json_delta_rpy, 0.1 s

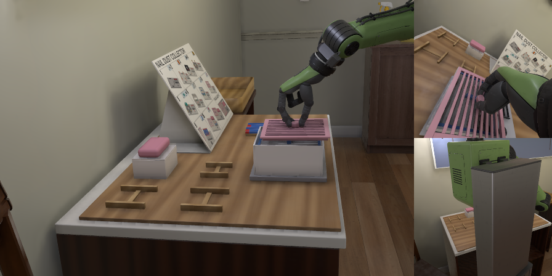R 319 -344 914, -1 0 -100, 86 -51 0, 11, tips 15 33 124, 24 61 125, 6 57 125, -10 43 56. Base. Camera 640 768 1238, -9 -95 -30, -99 11 -6

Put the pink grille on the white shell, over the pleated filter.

{"arm": {"position": {"x": 3.2, "y": -0.3, "z": -0.7}, "rotation": {"roll": 0.0, "pitch": 0.1, "yaw": -0.2}, "grip": 0.00}}
